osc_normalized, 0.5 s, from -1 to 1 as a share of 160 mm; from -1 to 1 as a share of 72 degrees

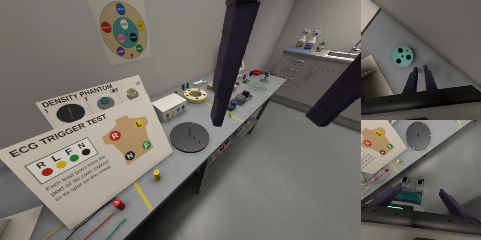R 280 -119 412, 0 0 -100, 0 -100 0, 128. L 385 780 123, 0 21 -98, 100 0 0, 20. Base. Head 0 41. Camera 154 0 513, 75 0 -66, 0 -100 0

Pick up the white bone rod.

[0.000, 0.000, 0.000, 0.000, 0.000, 0.000, -1.00, 0.016, -0.414, 0.560, 0.002, 0.002, -0.008, 0.86, 0.000, 0.000, 0.000, 0.000, 0.000]
